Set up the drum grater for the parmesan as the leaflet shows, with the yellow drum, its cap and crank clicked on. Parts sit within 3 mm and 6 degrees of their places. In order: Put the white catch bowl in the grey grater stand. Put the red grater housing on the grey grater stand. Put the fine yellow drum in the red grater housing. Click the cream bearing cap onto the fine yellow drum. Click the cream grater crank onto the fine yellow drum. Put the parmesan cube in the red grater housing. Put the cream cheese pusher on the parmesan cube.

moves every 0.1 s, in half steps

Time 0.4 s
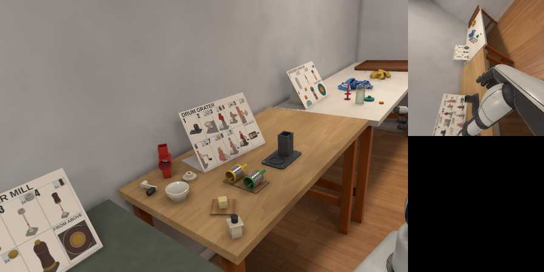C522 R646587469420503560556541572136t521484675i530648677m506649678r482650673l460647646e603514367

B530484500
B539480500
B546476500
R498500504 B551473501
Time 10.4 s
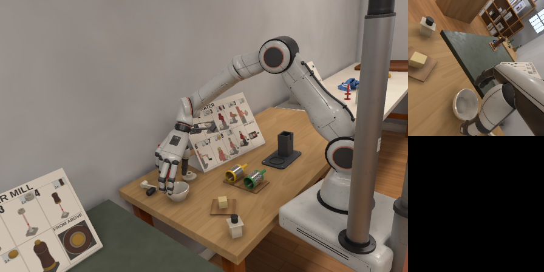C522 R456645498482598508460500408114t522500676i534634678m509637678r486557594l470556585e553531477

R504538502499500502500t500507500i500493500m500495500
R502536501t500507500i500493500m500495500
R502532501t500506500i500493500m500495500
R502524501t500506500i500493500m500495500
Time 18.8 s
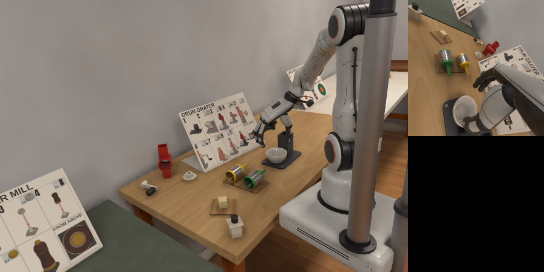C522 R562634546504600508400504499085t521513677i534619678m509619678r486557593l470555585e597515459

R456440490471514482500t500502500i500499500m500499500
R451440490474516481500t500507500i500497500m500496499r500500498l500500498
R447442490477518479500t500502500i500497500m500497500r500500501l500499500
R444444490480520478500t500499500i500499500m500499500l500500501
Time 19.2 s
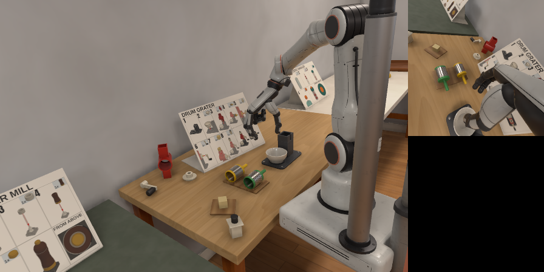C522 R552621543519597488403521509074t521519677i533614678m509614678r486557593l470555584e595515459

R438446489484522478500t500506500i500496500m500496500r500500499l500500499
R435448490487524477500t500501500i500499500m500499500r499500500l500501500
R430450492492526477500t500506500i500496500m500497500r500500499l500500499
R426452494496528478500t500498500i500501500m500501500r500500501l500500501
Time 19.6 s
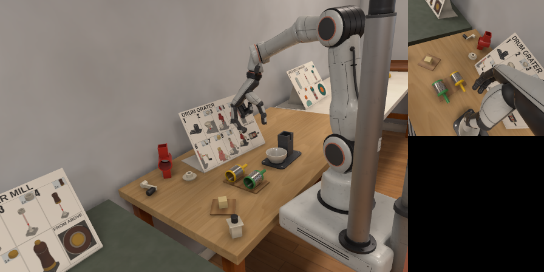C522 R538609541533591475411539524069t522522677i534612678m509612678r486557593l469556584e591515462

R426458494501528480500i500501500r500500501
R421458494505528482500i500501500
R418460492507530483500l501500500
R417464494510530485500
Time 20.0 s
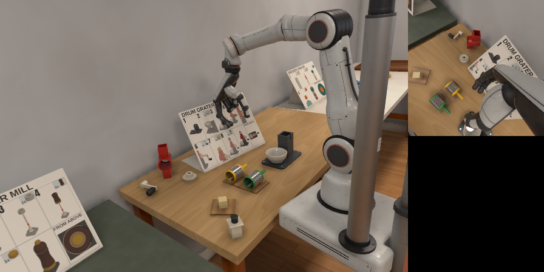C522 R521600540540586470426550545072t521520677i534613678m509613678r486557594l470555585e585517466

R415470498513530489500
R415472498515530492500
R412474499516532495500
R411478500518532496500
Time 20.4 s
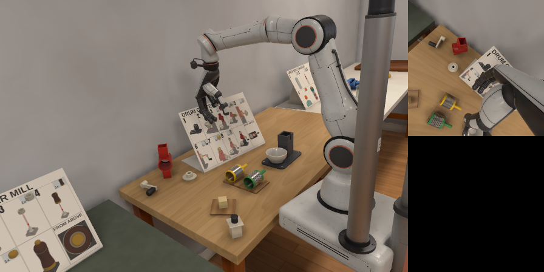C522 R501595540539587470443548567072t521520677i534613678m509613678r486557594l470555585e576519469

R412482503519530499500
R410486502520528504500
R410490502521528507500
R410494504520528509500
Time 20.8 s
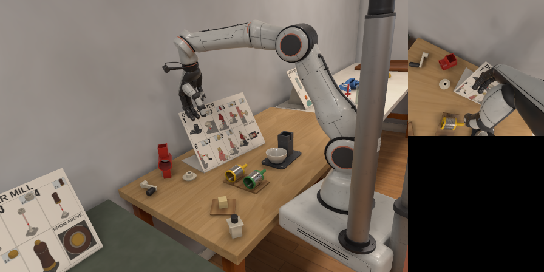C522 R480592541531592476460536584072t521520677i534613678m509613678r486557594l470555585e565524472

R411500505519526510500
R409506506520526513500
R409514508521526516500
R408520510522526518500
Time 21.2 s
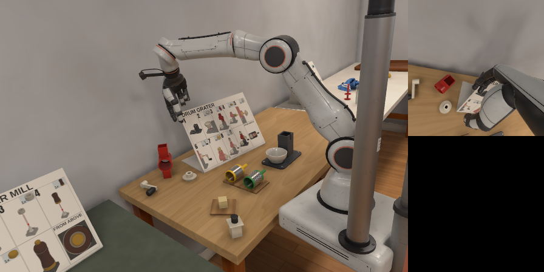C522 R459595543519597485476519595072t521520677i534613678m509613678r486557594l470555585e552530473

R414530513522522518500
R415540516521522520500
R426552515516518520500
R442560515513514518500
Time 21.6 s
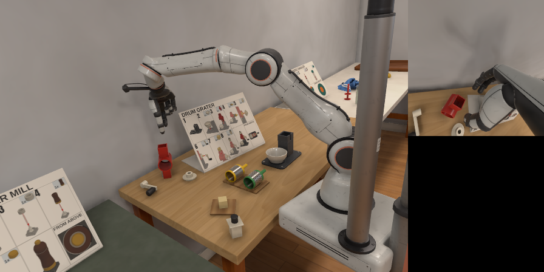C522 R442603547506600496488505599072t521520677i534613678m509613678r486557594l470555585e541539474

R468556508508508511500
R491546504503504506500
R504526502
hold
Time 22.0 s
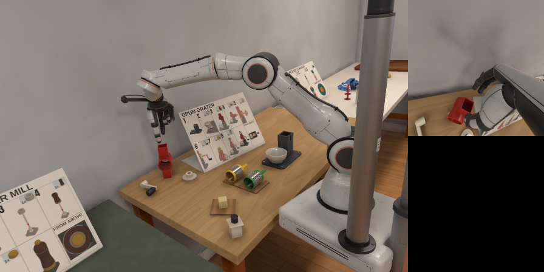C522 R437614548501600500493501600072t521520677i534613678m509613678r486557594l470555585e539541474

hold
hold
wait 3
R504496500
hold
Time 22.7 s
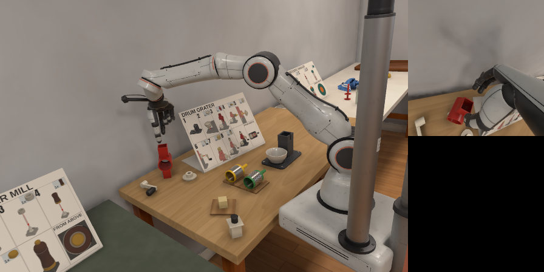C522 R437613548500600500492500600072t521520677i534613678m509613678r486557594l470555585e539541474

R504498500
hold
hold
R504520500500496500500t500505500i500495500m500495500
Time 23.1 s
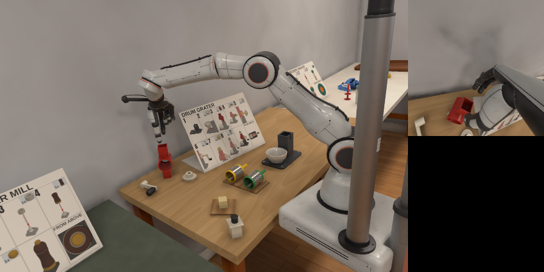C522 R437614548500600500492500600072t522520677i534613678m509613678r486557594l470555585e539541474

R506544501500494500500
R505556503500496500500t500505500i500495500m500495500
R505550503t500504500i500495500m500495500
R504544500502498501500t500504500i500495500m500495500
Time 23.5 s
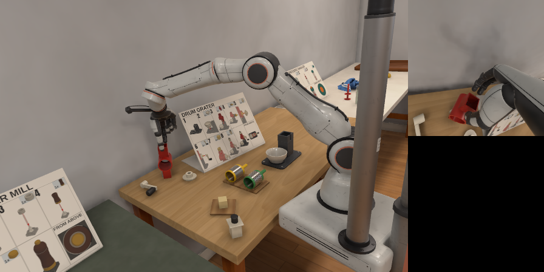C522 R438626549501600500489501599059t522526677i533606678m509606678r486557594l470555585e539541475

R504538497t500504500i500494500m500495500
R503520499t500504500i500494500m500495500
R503506499t500504500i500494500m500495500
Rt499504500i500494500m500495500
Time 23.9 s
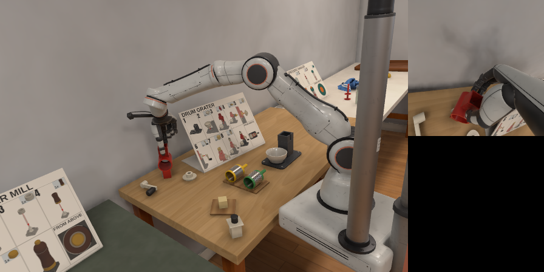C522 R438630549501600500489500599047t522530677i533598678m509600678r486557594l470555585e539542475

Rt499505500i500494500m500495500
Rt500505500i500494500m500495500
Rt500505500i500500499m500495500
Rt500501500i500498500m501500500
Rt501510498i499494499m500497499r500500499l500500499
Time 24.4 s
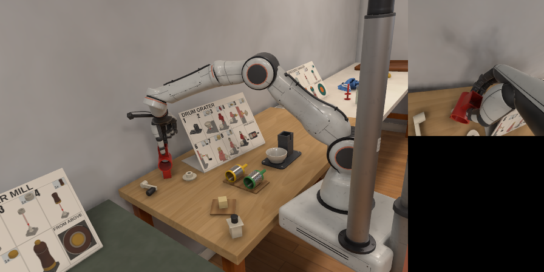C522 R438630549501600500489500599040t521534677i534595678m509595678r486557594l470555585e539542475

Rt501519496i499489498m500492497r500500496l500500496
Rt502526493i498486496m499488495l501501496
Rr500500496l501501496
Rt503526493i498485496m499487496r500500496l501501496
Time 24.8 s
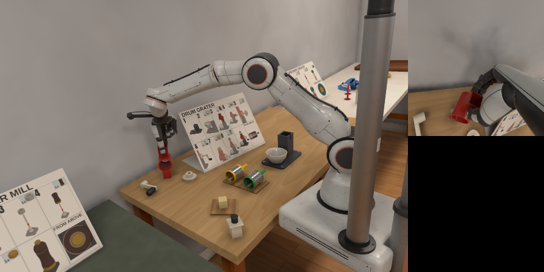C522 R438630549501600500489500599037t521536677i533594678m509595677r486557589l470556581e539542475

R504494500r500501496
R504474500r500501496l501501497
R504448502r500501496l500501497
R504424502505496503500
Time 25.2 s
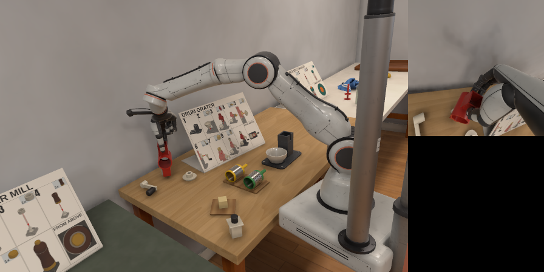C522 R438625549501600500489500599037t521535677i534593678m509594678r486558584l470558576e540541474

R508412502511494506500r500501496l500501497
R512400502518490509500
R515394506522486514500
R521392507524482515500r499502498l500501498
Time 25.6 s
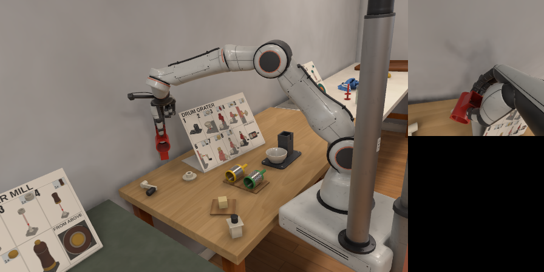C522 R439605550493599512482487597037t521535677i534593678m509594678r486558581l470558573e549531470

R527394510526482514500
R531396510526482514500
R536400510526480514500
R541406513526478511500
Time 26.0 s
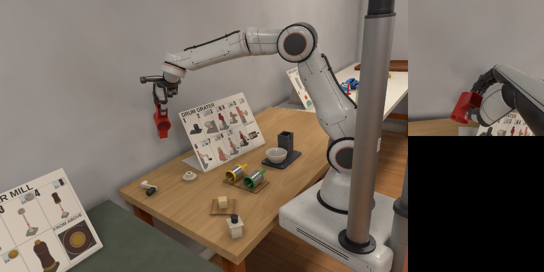C522 R444582554480593530470465589037t521535677i534593678m509594678r486560579l469559572e565521463

R547410514526476511500
R552420514524476510500
R555424516524474510500
R558430515522474510500
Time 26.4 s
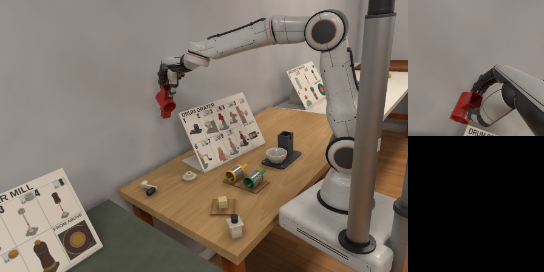C522 R454564558466584542457447573037t521535677i534593678m509594678r486560579l469559572e583516457

R560438516521474507500
R554452513518478505500
R543468509512482502500
R536474508511484501500
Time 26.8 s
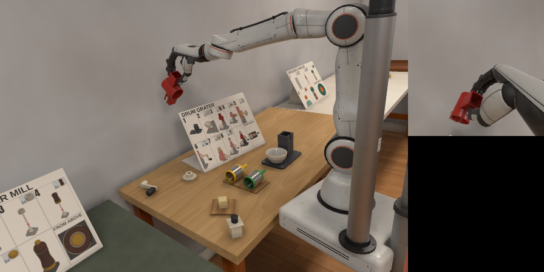C522 R464554560456577546448437557037t521535677i534593678m509594678r486560579l469559572e594514452

R536474510511486501500
R536476510511486501500
R538480509509486500500
R539482507507484499500
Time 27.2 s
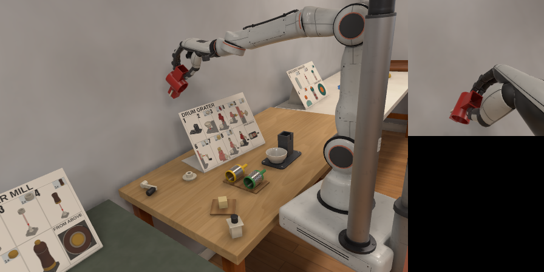C522 R471549563450573547442432545037t521535677i534593678m509594678r486560579l469559572e598514448

R539482507507484499500
R538484509508484498500
R538486509508484498500
R541488508508484498500
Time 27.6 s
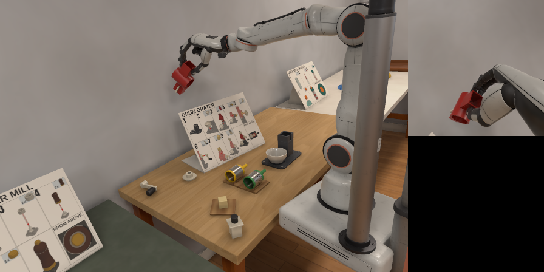C522 R479545564446571544436431533037t521535677i534593678m509594678r486560579l469559572e599514446

R541488508506484497500
R540490510506484497500
R540492510506484497500
R538494509506484494500
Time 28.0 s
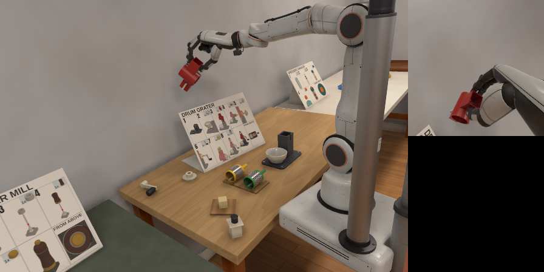C522 R486544565442570542432431523037t521535677i534593678m509594678r486560579l469559572e599514446

R539494507506484494500
R541496508506484494500
R541498508506484494500
R539500507504484493500
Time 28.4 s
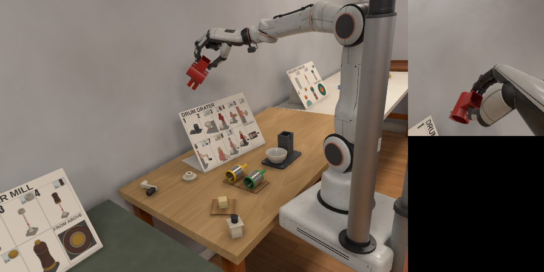C522 R496543567441571537426434509037t521535677i534593678m509594678r486560579l469559572e597514449

R541500508504484493500
R553504510504478488500
R567508511507472483500
R577514514506470480500
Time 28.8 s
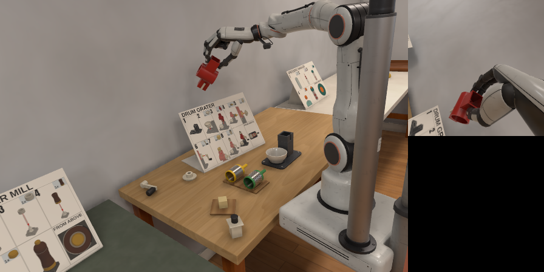C522 R508544568442575531420440493037t521535677i534593678m509594678r486560579l469559572e596514455

R576520511502470479500
R572526509502470476500
R570528508502472476500
R570532508500472475500
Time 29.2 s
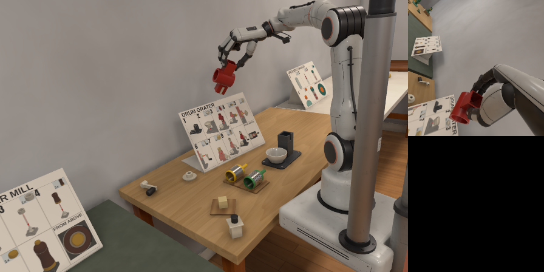C522 R524550570449583521415454474037t521535677i534593678m509594678r486560579l469559572e595516467

R570536505499474472500
R566540504497476471500
R561540501497476471500
R557544499496476469500
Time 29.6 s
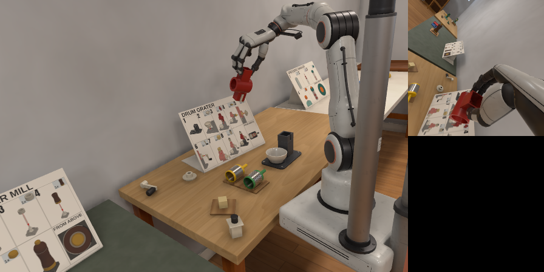C522 R540559570464592512414472457037t521535677i534593678m509594678r486560579l469559572e596519478

R556546498496478469500
R552550496495478470500
R551552493494480469500
R549556492493480467500
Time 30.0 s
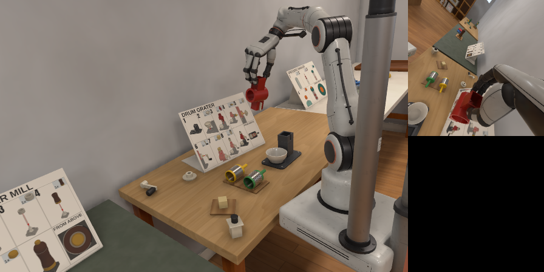C522 R553571569484599505418490444037t521535677i534593678m509594678r486560579l469559572e595522486

R544556490495482468500
R542558489495482468500
R542560486493482467500
R539566487492484468500t501526493m500488495r500501500
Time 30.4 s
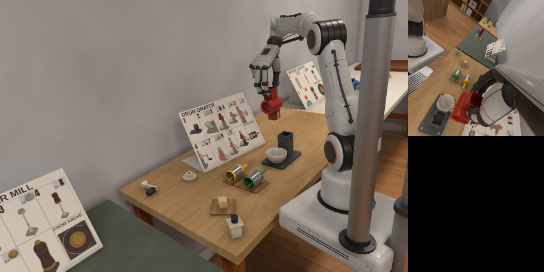C522 R565584566508600500426506433037t521535677i534593678m509594678r486560579l469559572e593525490

R532566487494486472500
R522560489497490480500
R508546493
R502526496501498498500
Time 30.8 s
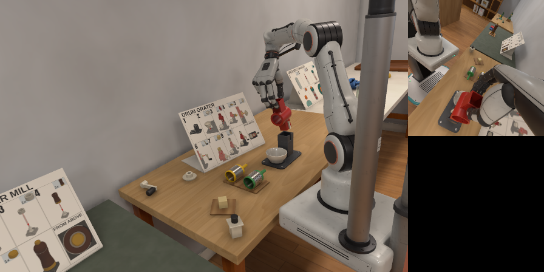C522 R570596564522597497432513428037t521535677i534593678m509594678r486561580l469559572e591526492

hold
hold
R502496496
hold
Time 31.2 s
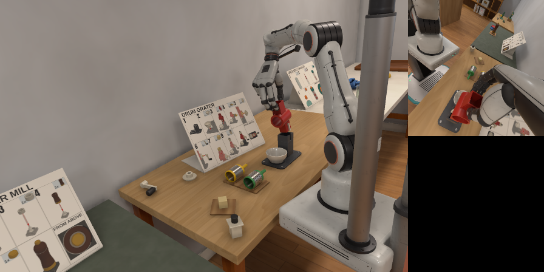C522 R570599564522597498433514427037t521535677i534593678m509594678r486561580l469559572e591526492

R501506498500502500500
R499516497499504497500
R496514498
R492504498
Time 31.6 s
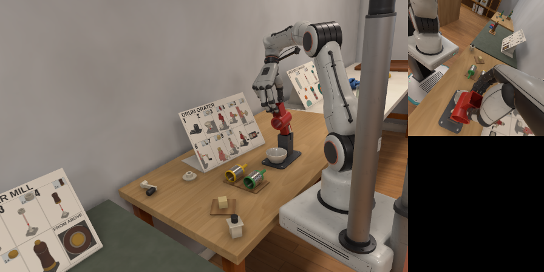C522 R570601564523597497432514428037t521535677i534593678m509594678r486561580l469559572e590526492

R490498497t503526493i498486496
R491500495
R504502497501500507500
R522504498500500516500
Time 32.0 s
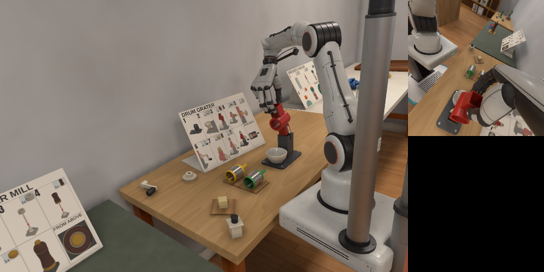C522 R568602564523597497432514428037t521535677i534593678m509594678r486561580l469559572e590526492

R536510496501500523500
R543514496500500525500
R538518497499500522500
R528518499500500516500
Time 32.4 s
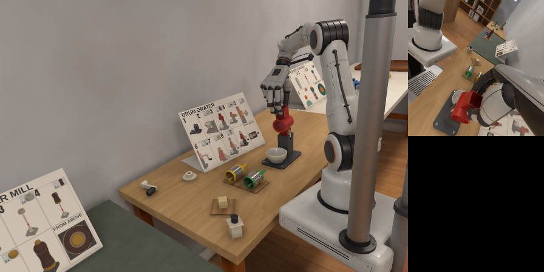C522 R576605564504600497430501429037t521535677i534593678m509594678r486561580l469559572e596525491

R514518499501500507500
R505512498
R501506498
hold
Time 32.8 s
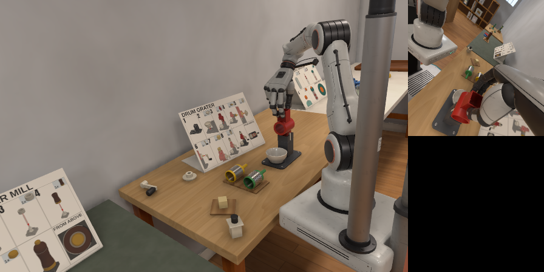C522 R577608564501600497430499429037t521535677i534593678m510594678r486561580l469559572e597525492

hold
R501500498500500500500t502515497i499492498m499493498
R503498499t500501500i500499500m500499500
Rt500499500i500501500m500501500
R501498498t500499500i500502500m500502500
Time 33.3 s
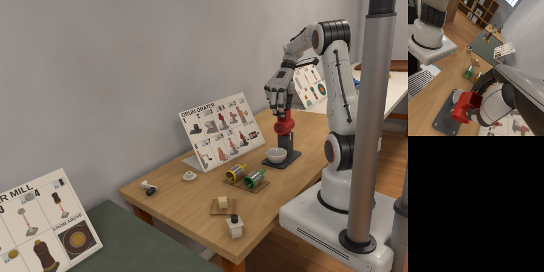C522 R578608564500600497430498428039t521534677i534594679m509595678r486561580l469559572e597525492

Rt500499500i500502500m500502500
Rt500498500i500502500m500502500
Rt500495500i500507500m500505500r500498503l500499502
Rt500498500i500506500r500497509l501497507
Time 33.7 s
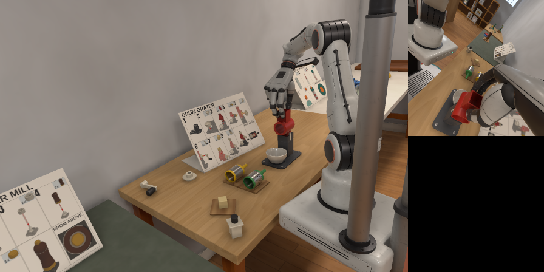C522 R578608564501600497430499429046t521531677i534598679m509599678r486560580l469559572e597525492

R499498497r500499507l501498505
R497500496i500500499r500499504l501498508
Rr500500503
R499498497l501499506
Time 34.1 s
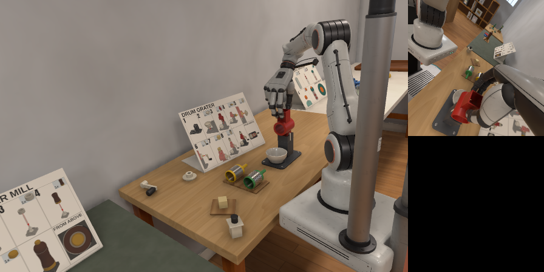C522 R577608564501600497430499429050t521530677i534602678m509602678r486558587l469556580e597525491

Rr500500503l500500503
Rr500500503
R501486498t500496500i500504501m500504500r500500503l500500501
R501464498
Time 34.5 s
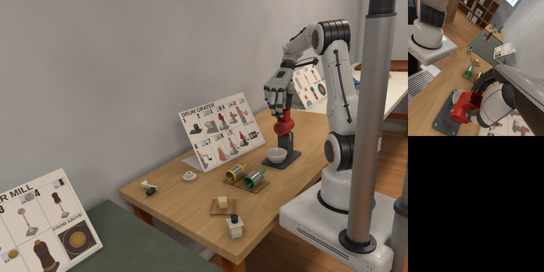C522 R577607564501600497430499428051t521530677i534602678m509603678r486558592l469556584e597525491

R497446496502502505500i500504500r500499502
R493438496504504514500
R488446493508506520500
R481460492508508527500
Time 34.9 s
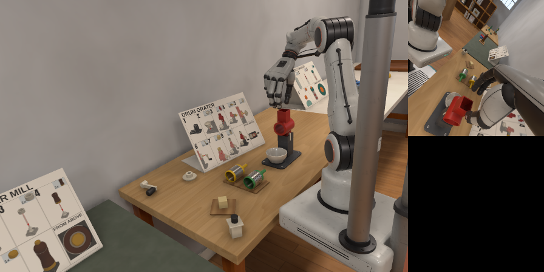C522 R575595563492600501429495430058t521527677i534606678m509606678r486557594l469556585e598523487

R477472492508510532500
R475474491509510534500
R475474491510512532500
R473472495510514532500
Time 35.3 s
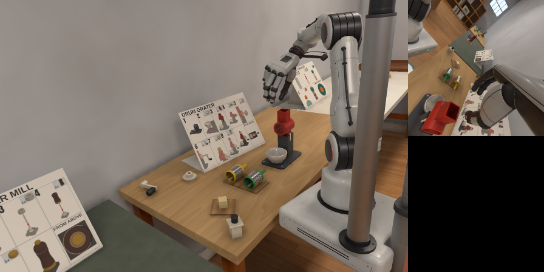C522 R568589562469594510426482435058t521527677i534606678m509606678r486557594l469556585e600520479

R474472498510514532500
R474472498511514531500
R471472498511516531500
R472472501511518531500
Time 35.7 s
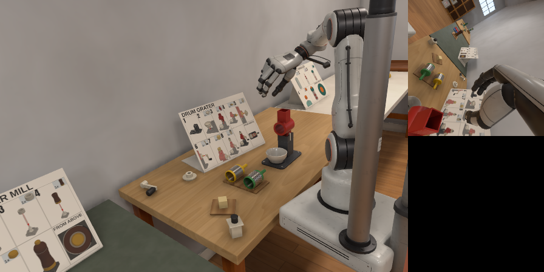C522 R561582563450583523424470442058t521527677i534606678m509606678r486557594l469556585e601517472

R473472504510520528500
R472472506510522528500
R472474506508522527500
R472476506506524526500
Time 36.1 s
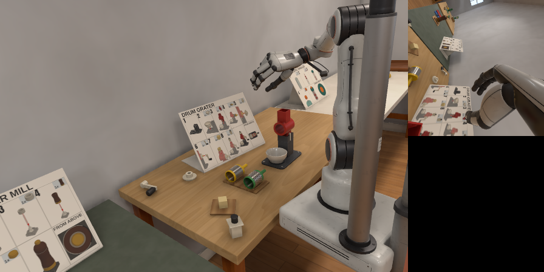C522 R555577565440571536423459451058t521527677i534606678m509606678r486557594l469556585e600515464

R471478507507526524500
R472480510507528522500
R472482510506530519500
R472486510504530518500
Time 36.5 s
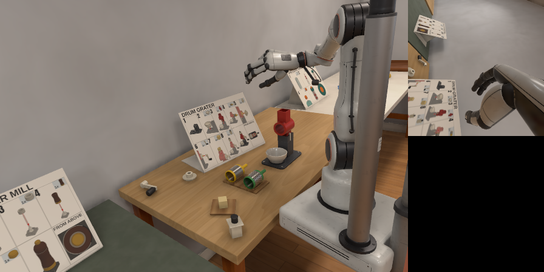C522 R549571568437558552422447465058t521527677i534606678m509606678r486557594l469556585e598514454

R474490511502532517500
R475494514500534513500
R473498513496534512500
R474502511495534509500
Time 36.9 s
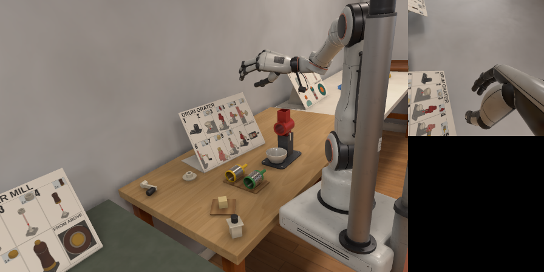C522 R543570573447552567423438487058t521527677i534606678m509606678r486557594l469556585e597514443

R475508509493534505500
R476512507491534504500
R479514505490530502500
R484514500491522500500
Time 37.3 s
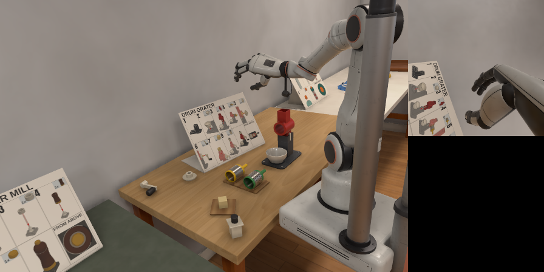C522 R538573576464556574424436511058t521527677i534606678m509606678r486557594l469556585e599515433

R487514500492518498500
R488514501492516498500
R489514499490514497500
R488514498490512497500
